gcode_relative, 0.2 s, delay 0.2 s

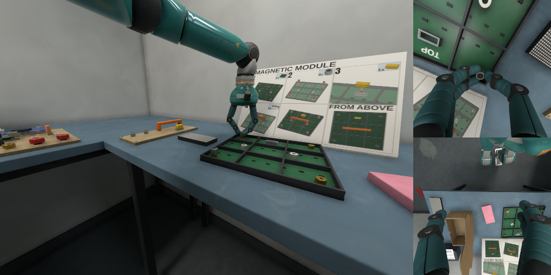R 290 -150 1085, 0 0 -100, 0 100 0, 126, tips 0 -75 146, 12 74 147, -12 74 147. L 638 203 833, 0 0 -100, -39 92 0, 6, tips 0 11 145, 12 -11 146, -12 -12 146. Base. Head 33 16. Camera 172 50 940, 81 52 -27, 54 -84 0

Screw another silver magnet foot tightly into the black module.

T2 G91 G1 X1.1 Y-0.6 Z-0.1 A0.3 B0.3 C-23.6 S0.0
T2 M100 (thumb) 0.0 -1.4 -0.7
T2 M100 (index) 0.0 2.1 -1.0
T2 M100 (middle) 0.0 1.4 -1.3
